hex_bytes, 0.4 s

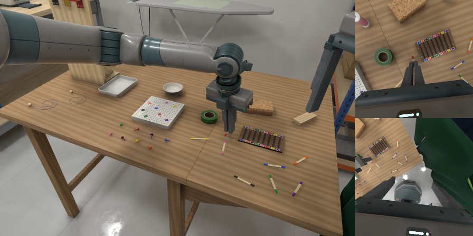R 279 257 310, 0 100 0, 42 0 -91, 128. L 168 518 621, 16 98 13, 78 -4 -63, 5. Camera 557, 0 61 79, 100 1 0

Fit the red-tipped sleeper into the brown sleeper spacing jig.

800800800800800800000984BA38B57AA9225ECFFF
